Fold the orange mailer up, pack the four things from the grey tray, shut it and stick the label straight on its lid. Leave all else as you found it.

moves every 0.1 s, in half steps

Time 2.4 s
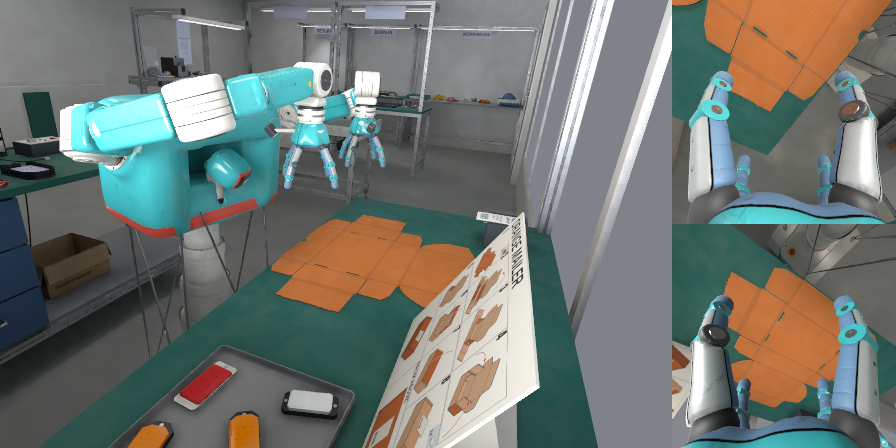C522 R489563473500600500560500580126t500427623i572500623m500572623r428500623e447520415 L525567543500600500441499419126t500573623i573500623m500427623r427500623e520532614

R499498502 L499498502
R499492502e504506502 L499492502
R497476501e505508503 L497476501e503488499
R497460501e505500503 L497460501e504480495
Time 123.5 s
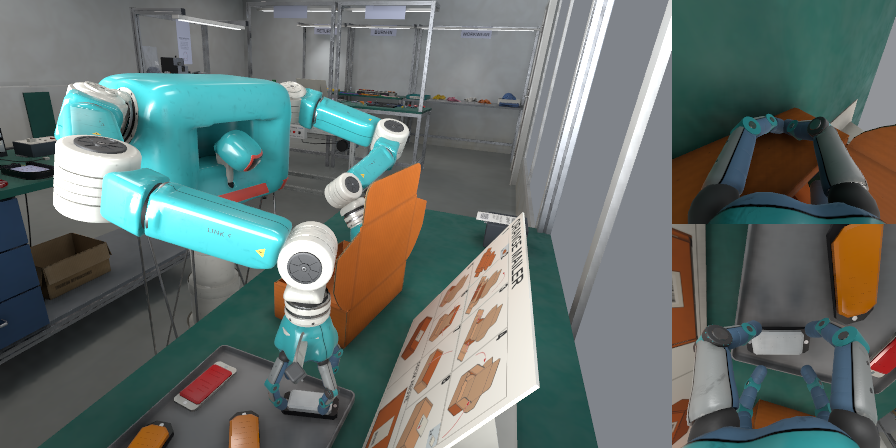C522 R494610360499600500437500578065t500460623i538500623m500538623r461500623e426538375 L536612454551577462586456525012t500505620i506500620m500480619r481500621e542549536

R499530502 Lt501484488m503517490
R499520502 Lt501484488m503517490
R497508501 Lt501484488m503517490
Lt501484488m503517490
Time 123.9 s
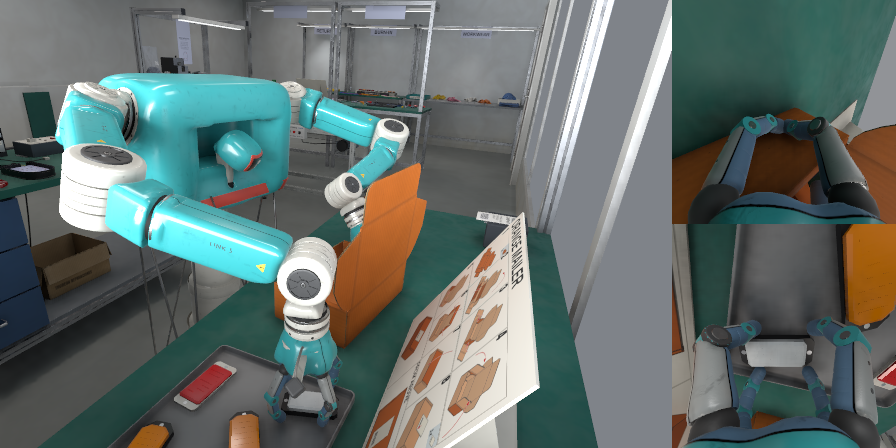C522 R494616360499600500437500578068t500459623i541500623m500541623r459500623e427542376 L536612454551577463586456525012t500505620i506500620m500480619r481500621e542549536

Lt501484488m503517490
Lt501484488m503517490
Lt501484488m503517490
Rt500501500i499500500m500499500r501500500 Lt501485489i475500479m502516491r524500486
Rt500505500i495500500m500495500r505500500 L500498500500500500500t500492495i487500491m502508496r513500494
Lt500501500i500500501m500500501r500500501
Rt500505500i495500500m500495500r505500500 L497496501t500502500i502500500m500498500r498500500
Rt500505500i495500500m500495500r505500500 Lt500502500i503500500m500497500r497500500
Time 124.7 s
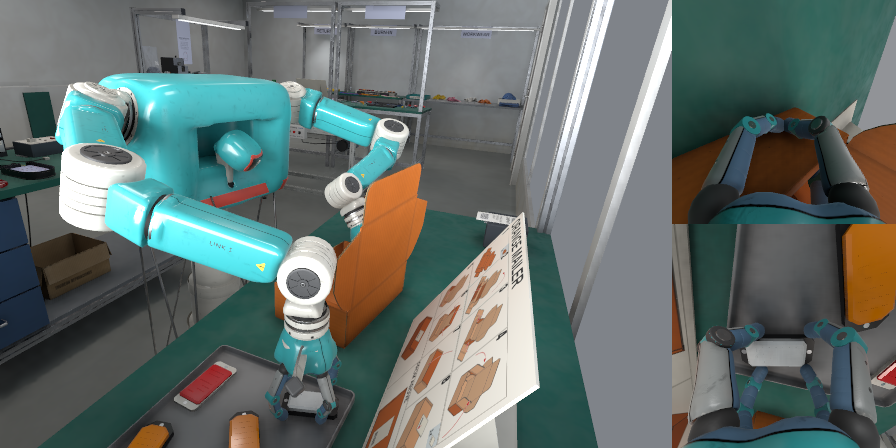C522 R494616360500600500437500578059t500464623i537500623m500536623r463500623e426542376 L536612454551577463586456525016t500508621i508500621m500479620r480500622e542549535

Rt500505500i495500500m500495500r505500500 Lt500503499i503500499m500497499r497500499
Rt500505500i495500500m500495500r505500500 Lt500515501i514500501m500489502r490500501
Rt500504500i495500500m500495500r505500500 Lt500525501i522500502m500482503r482500501
Rt500501500i498500500m500498500r502500500 Lt500520502i519500503r486500502
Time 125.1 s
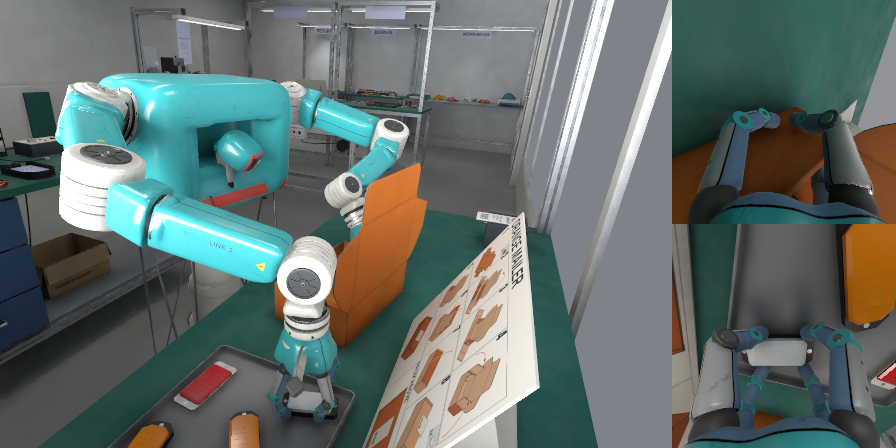C522 R494616360500600500437500578051t500469623i532500623m500532623r467500623e426542376 L536612454551577463586456525039t500522622i519500621m500469621r471500622e542549535

Rt500505499i492500498m500492498r508500498 Lt500510501m500492502r494500501
Rt500509497i486500495m500486495r514500495 Lm500499501r502500501
Rt500512496i483500494m500483494r517500494 Lm500503500r505500500
Li502500500m500506500r504500500
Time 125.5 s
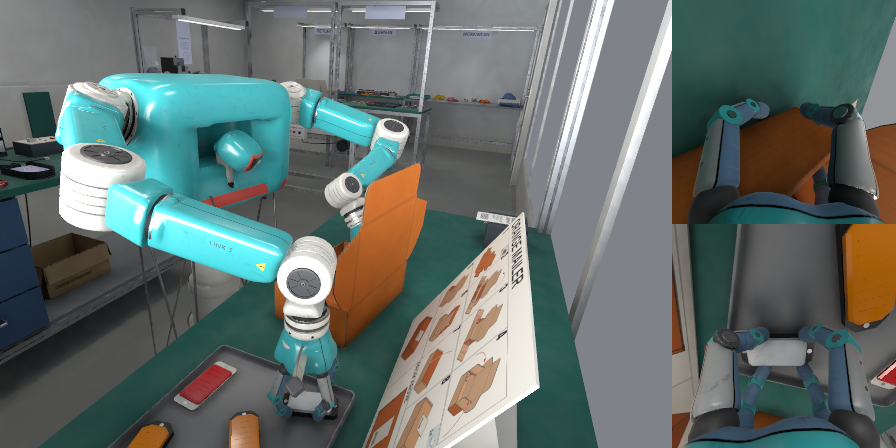C522 R494616360500600500437500578047t500470623i530500623m500530623r469500622e426542376 L536612454551577463586456525056t500532623i530500623m500462623r466500623e542549535

Lm500506500r502500500
hold
hold
hold
